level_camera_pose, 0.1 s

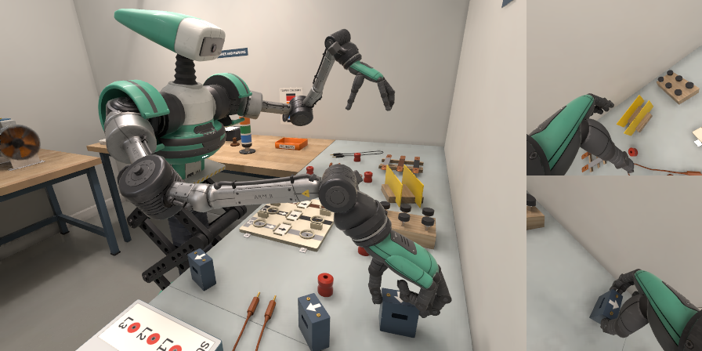R 198 358 345, -1 100 0, 95 1 -31, 50, tips 15 12 125, 24 77 126, 6 77 126, -10 40 66, -21 39 59. L 316 129 883, 0 100 0, -87 0 49, 96, tips 15 12 123, 21 -106 124, 4 -106 125, -13 -107 122, -28 -104 102. Base. Camera 1216, -2 36 93, 100 6 0
R549589336499600500595501469050t500500500i500500500m500500500r500500500l500500500 L579532471500600500413500549096t500500500i500500500m500500500r500500500l500500500 B500500500

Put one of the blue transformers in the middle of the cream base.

R549590336499600500595501469032t503533492i499486497m500488496r500500498l500500497
